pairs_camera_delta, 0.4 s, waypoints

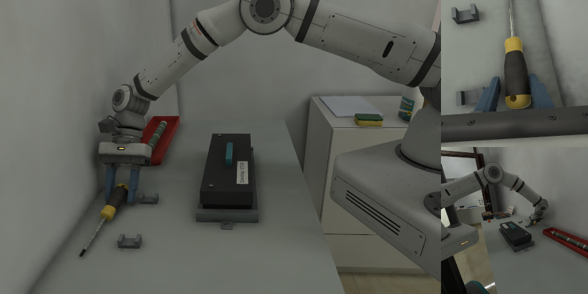R -226 112 724, -6 98 -17, -99 -3 15, 42. Base. Camera 422, -2 -90 -43

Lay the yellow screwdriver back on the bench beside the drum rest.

position x=+0 y=-7 z=-3 grip=+4
